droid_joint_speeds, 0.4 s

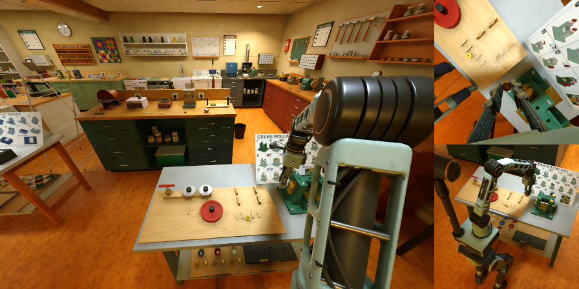R joints 7 24 -9 98 5 58 -91, 507 -116 175, 0 1 -100, 96 -28 0, 24. Torso joints 340. Base. Camera 9 143 678, 84 8 -54, 9 -100 0

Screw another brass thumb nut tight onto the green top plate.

[0.37, 0.26, 0.23, -0.63, -0.09, 0.38, -1.28, 0.89, 0.000, 0.000, 0.000, 0.000]
